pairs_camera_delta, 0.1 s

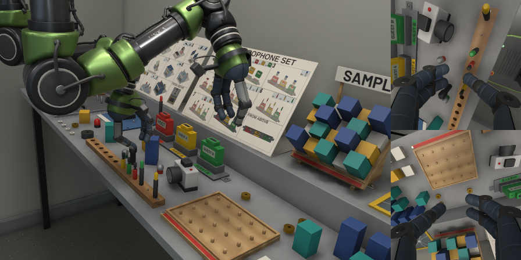R 80 -31 745, 7 91 42, -44 -35 83, 29, tips 0 -23 145, 12 22 146, -12 22 146. L -152 28 914, 21 80 56, -69 53 -50, 21, tips 0 19 145, 12 -18 147, -12 -19 146. Base. Camera 501, 8 -93 -36

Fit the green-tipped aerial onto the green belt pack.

R: position x=-22 y=+21 z=-58 rotation rx=-3.1 ry=-12.9 rz=+3.2 grip=-1 thumb thumb_x=+0 thumb_y=+0 thumb_z=+0 index index_x=+0 index_y=+1 index_z=+0 middle middle_x=+0 middle_y=-1 middle_z=+0 | L: position x=+8 y=+30 z=-21 rotation rx=+1.6 ry=-7.2 rz=-0.7 grip=-1 thumb thumb_x=+0 thumb_y=+0 thumb_z=+0 index index_x=+0 index_y=+0 index_z=+0 middle middle_x=+0 middle_y=+1 middle_z=+0
